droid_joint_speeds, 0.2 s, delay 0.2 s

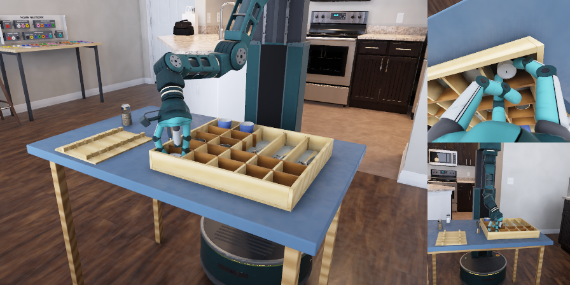R joints 13 23 72 35 -73 124, 545 -45 47, -3 4 -100, -76 -65 -1, 42, tips 0 29 106, 34 19 153, -17 10 162. Torso joints 695. Base. Camera 1242 458 415, -81 -45 -36, -49 87 1

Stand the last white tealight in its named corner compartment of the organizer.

[0.00, 0.00, -0.02, 0.01, 0.01, -0.01, 0.74, 0.000, 0.000, 0.000, 0.000, 0.000, 0.000, 0.000, 0.000, 0.000, 0.000, 0.000, 0.000, 0.00]
